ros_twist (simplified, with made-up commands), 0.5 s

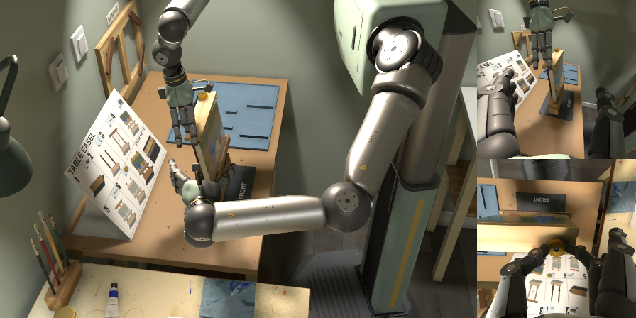R 556 -29 335, -17 5 -98, 17 99 2, 21, tips 0 -20 144, 23 87 142, 0 19 146, -23 84 143. L 536 189 356, -7 -99 -15, -100 7 -1, 126, tips 0 76 145, 23 -74 147, 0 -74 147, -23 -74 147. Base. Camera 540 1180 1249, -7 -75 -66, -99 12 -3

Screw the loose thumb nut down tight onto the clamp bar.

right_twist: {linear: {x: 0.010, y: -0.003, z: -0.004}, angular: {x: 0.00, y: 0.00, z: 0.00}}
right_gripper: {position: 0.006}
right_thumb: {thumb_x: 0.000, thumb_y: 0.000, thumb_z: 0.000}
right_index: {index_x: 0.000, index_y: 0.000, index_z: 0.000}
right_middle: {middle_x: 0.000, middle_y: 0.000, middle_z: 0.000}
right_ring: {ring_x: 0.000, ring_y: 0.000, ring_z: 0.000}
left_twist: {linear: {x: -0.001, y: 0.000, z: 0.000}, angular: {x: 0.00, y: 0.00, z: 0.00}}
left_gripper: {position: 0.126}
left_thumb: {thumb_x: 0.000, thumb_y: 0.000, thumb_z: 0.000}
left_index: {index_x: 0.000, index_y: 0.000, index_z: 0.000}
left_middle: {middle_x: 0.000, middle_y: 0.000, middle_z: 0.000}
left_ring: {ring_x: 0.000, ring_y: 0.000, ring_z: 0.000}
cmd_vel: {linear: {x: 0.000, y: 0.000}, angular: {z: 0.000}}
